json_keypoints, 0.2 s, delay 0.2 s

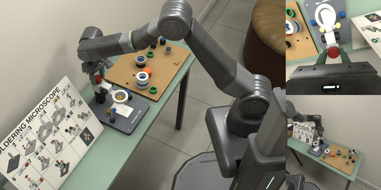R 323 575 152, 0 0 -100, -70 71 0, 43. Base. Camera -688 505 1236, 63 -8 -77, -13 -99 -1
{"arm": {"points": [322.3, 574.6, 272.0, 344.7, 552.4, 152.0, 300.7, 597.1, 152.0]}, "base": [0.0, 0.0, 0.000]}

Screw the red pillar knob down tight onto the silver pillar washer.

{"arm": {"points": [323.1, 575.1, 272.2, 344.5, 561.0, 152.3, 302.2, 588.9, 152.1]}, "base": [-0.1, 0.0, 0.000]}
